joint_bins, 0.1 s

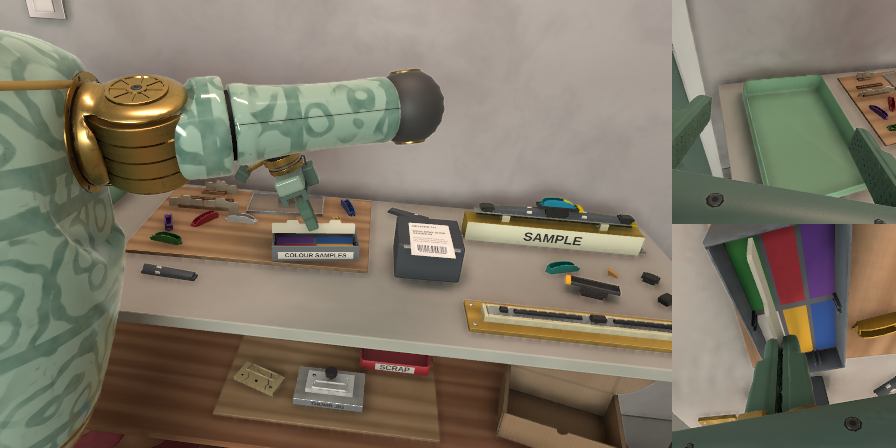R joints 116 77 -122 125 -148 110 -74, 390 -430 76, 0 -38 -93, 100 0 0, 2. L joints 13 48 54 143 -119 108 -35, 386 337 334, 77 -48 -41, -55 -83 -6, 110. Torso joints 250. Base. Camera -412 -395 522, 87 -9 -49, -8 -100 4

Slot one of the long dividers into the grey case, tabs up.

128 129 128 128 128 128 128 0 128 128 128 128 128 128 128 255 128 128 128 128
